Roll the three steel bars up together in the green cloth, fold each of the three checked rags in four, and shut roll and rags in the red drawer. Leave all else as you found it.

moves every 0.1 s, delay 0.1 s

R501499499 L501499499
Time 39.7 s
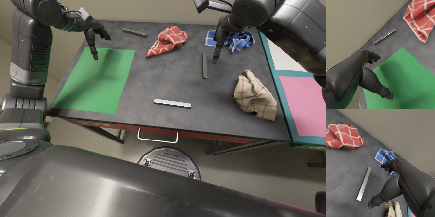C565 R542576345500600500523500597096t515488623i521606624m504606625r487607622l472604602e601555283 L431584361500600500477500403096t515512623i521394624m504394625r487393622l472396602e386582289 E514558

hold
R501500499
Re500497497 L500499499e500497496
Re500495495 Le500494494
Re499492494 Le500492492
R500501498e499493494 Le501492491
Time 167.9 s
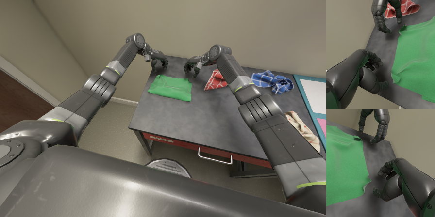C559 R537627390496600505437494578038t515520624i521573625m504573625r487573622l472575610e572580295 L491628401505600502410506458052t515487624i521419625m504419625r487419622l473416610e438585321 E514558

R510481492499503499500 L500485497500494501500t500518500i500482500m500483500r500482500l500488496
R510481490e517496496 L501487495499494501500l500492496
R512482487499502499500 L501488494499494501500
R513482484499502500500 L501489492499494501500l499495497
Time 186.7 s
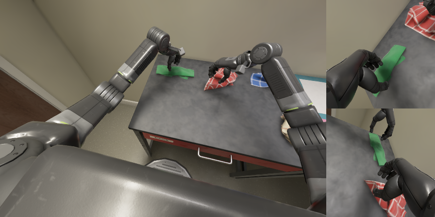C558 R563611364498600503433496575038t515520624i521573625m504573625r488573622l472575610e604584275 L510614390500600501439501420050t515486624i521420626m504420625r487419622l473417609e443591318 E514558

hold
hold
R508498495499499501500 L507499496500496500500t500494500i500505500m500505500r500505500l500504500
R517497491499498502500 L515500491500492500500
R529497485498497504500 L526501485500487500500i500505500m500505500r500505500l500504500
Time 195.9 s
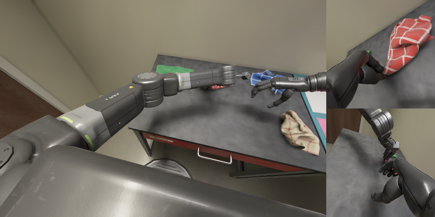C558 R603606327472595490422483561062t515508624i521585625m504585625r487586622l472588610e623579246 L558628368500600507505507400000t513461625i522451625m504451625r487453622l473451610e483573316 E514558

L500467501506506500500e491485509
L501467501506506500500e493486507
L501469501506506500500
L501472502505506500500
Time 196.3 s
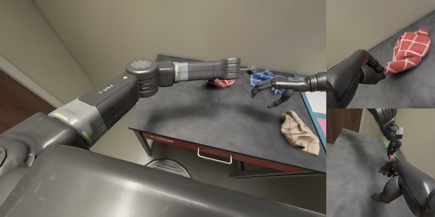C558 R603606327472595490422483561062t515508624i521585625m504585625r487586622l472588610e623579246 L559616369500599514498514401000t513461625i522452625m504451625r487453622l473451610e480566320 E514558

L501477502504505500500
L501483501503503499500
L500490499
L499495499
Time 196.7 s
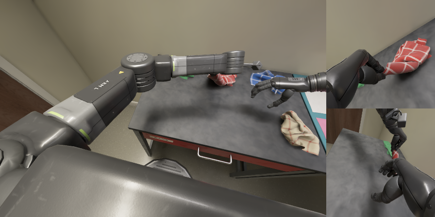C558 R603606327472595490422483561062t515508624i521585625m504585625r487586622l472588610e623579246 L560607370502598520491520402000t513461625i522452625m504451625r487453622l473451610e478563322 E514558

hold
hold
R499498499499502501500 L499490499502502500500
R499499499497504502500 L498481499504505499500
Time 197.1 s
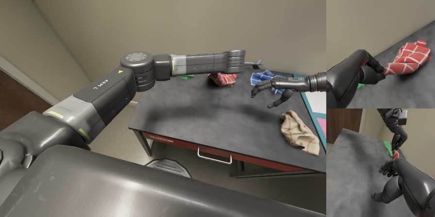C558 R603606327471595490422483561062t515508624i521585625m504585625r487586622l472588610e623579246 L560606370502598520491521403000t513461625i522452625m504451625r487453622l473451610e477562322 E514558

R498499499496506502500 L497469499506508499500
R497499500495508502500 L496464499506509498500e485482510
R496498501494509502500 L497460498507510498500
R496499501494509503500 L497460498507510498500
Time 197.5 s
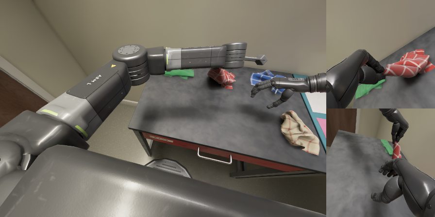C558 R602606327468594487428485568062t515508624i521585625m504585625r487586622l472588610e623579245 L560595370506596527482528406000t513461625i522452625m504451625r487453622l473451610e473558325 E514558

R496499501494509503500 L496461498508510498500
R496499500494509503500 L495461499508510498500
R495499500494509503500 L495463499507510498500
R494499500494509504500 L494462499507510498500e482485505
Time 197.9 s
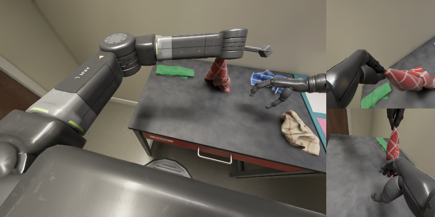C558 R601606327462591483437488577062t515508624i521585625m504585625r487586622l472588610e624580244 L559580370512593536471538412000t513461625i522452625m504451625r487453622l473451610e466552328 E514558

R494500501494509505500 L490463497506510498500e479483506
R493500501494510506500 L487462495505510497500e474483506
R491501501494510507500 L482464494504510497500
R489499502495510507500 L479462492504509497500
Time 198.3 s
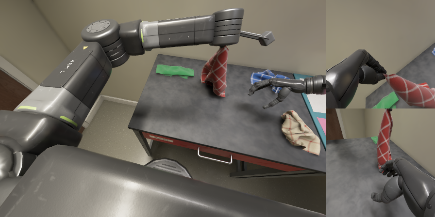C559 R599606328454587481448491585062t515508624i521585625m504585625r487586622l472588610e624580243 L556566369520589540461545419000t512461625i522452625m504451625r487453622l473451610e458545330 E514558

R488501502495510507500 L475464490505509497500
R487502502495510507500 L473467489505509497500
R486502502494510507500 L472471490505510497500
R485501503494510507500t500498500i500502500m500502500r500502500l500502499 L472474489504510498500e462491498
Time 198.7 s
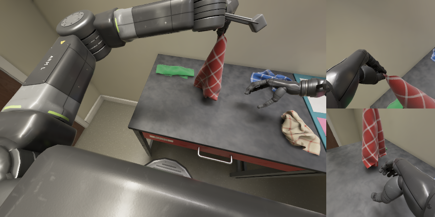C559 R594606329444581482460493592062t515508624i521585625m504585625r487586622l472588610e624582241 L548553366528586543454552428000t512461625i522452625m504451625r487453622l473451610e446542331 E514558

R484501503495511508500t500495500i500506500m500506500r500505500l500505498e499503492 L471478489503510498500
R482501503496512509500i500505500r500505500 L469480489502509498500e460493495
R479505502496514510500l501502500 L467486488502509498500
R477500504496514509500 L466482486502509498500
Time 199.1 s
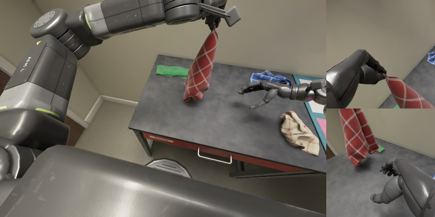C558 R588608330433573486475496597071t515504624i521590625m504590625r487590622l472592608e623584238 L537547362536583542447555436000t512461625i522453625m504451625r487453622l473451610e432541331 E514558

R477502503496513508500l501500500 L466488486501509498500
R477502504496512508500l500501500 L467491487501508499500
R481501503498510507500 L473494490501506499500
R485501502498507505500 L480496492501505499500
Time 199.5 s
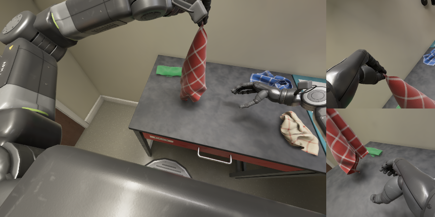C558 R580609332424564494492499600073t515503624i521590625m504591625r487591622l473592608e623587234 L526542358542581540441558444000t512461625i522453625m504451625r487453622l473451610e416541327 E514558

L489497495
R496499500
L499499499
hold
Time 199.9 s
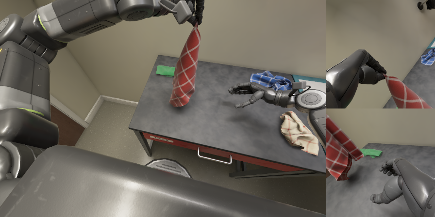C558 R577609333421562497496501600073t515503624i521590625m504591625r487591622l473593608e623588233 L522542356544581539440559446000t512461625i522453625m504451625r487453622l473451610e410542325 E514558

hold
hold
hold
hold
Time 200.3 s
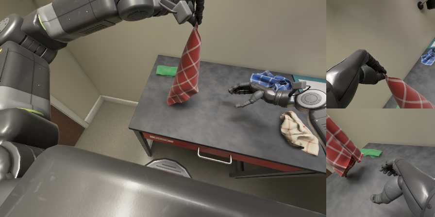C558 R577609333421562497496500600073t515503624i521590625m504591625r487591622l473593608e622588233 L522542356544581539440559446000t512461625i522453625m504451625r487453622l473451610e410542324 E514558

hold
R499499499500501500500
hold
hold
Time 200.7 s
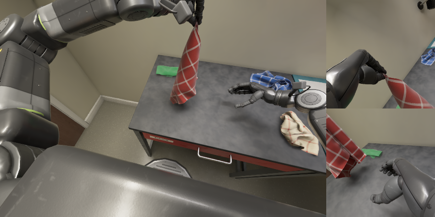C558 R577609333421562497497500600073t515503624i521590625m504591625r487591622l473593608e622588233 L522542356544581539440559446000t512461625i522453625m504451625r487453622l473451610e410542324 E514558

hold
hold
hold
hold
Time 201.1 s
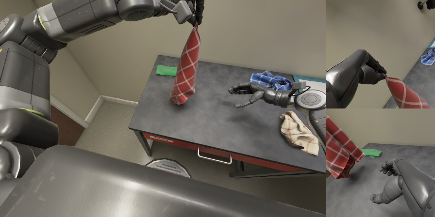C558 R577609333421562497497500600073t515503624i521590625m504591625r487591622l473593608e623588233 L522542356544581539440559446000t512461625i522453625m504451625r487453622l473451610e410542325 E514558

hold
hold
hold
hold
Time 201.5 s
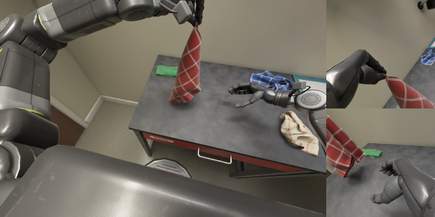C558 R577609333421562497497500600073t515503624i521590625m504591625r487591622l473593608e623588233 L522542356544581539440559446000t512461625i522453625m504451625r487453622l473451610e410542325 E514558

hold
hold
hold
hold
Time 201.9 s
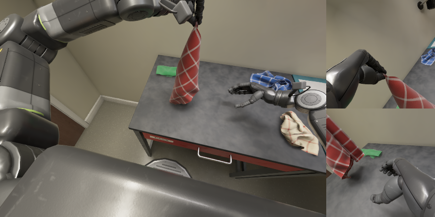C558 R577609333421562497497500600073t515503624i521590625m504591625r487591622l473593608e623588233 L522542356544581539440559446000t512461625i522453625m504451625r487453622l473451610e410542324 E514558

hold
hold
hold
hold
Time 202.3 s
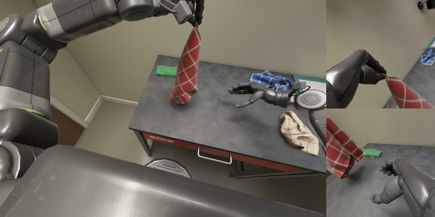C558 R577609333421562497497500600073t515503624i521590625m504591625r487591622l473593608e623588233 L522542356544581539440559446000t512461625i522453625m504451625r487453622l473451610e410542324 E514558

hold
hold
hold
hold
